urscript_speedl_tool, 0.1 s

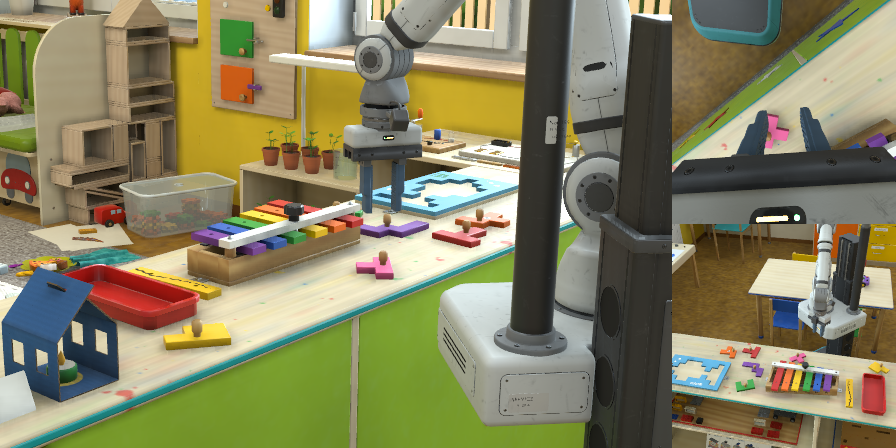R 77 417 1665, 1 100 0, -95 1 -32, 36. Base. Camera 562, 0 26 97, 100 -2 0

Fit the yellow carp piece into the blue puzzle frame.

speedl(in_tool([0.082, 0.265, 0.024, 0.00, -0.01, -0.14]), a=5)
rq_move(171)
set_base([0.000, 0.000, 0.00])
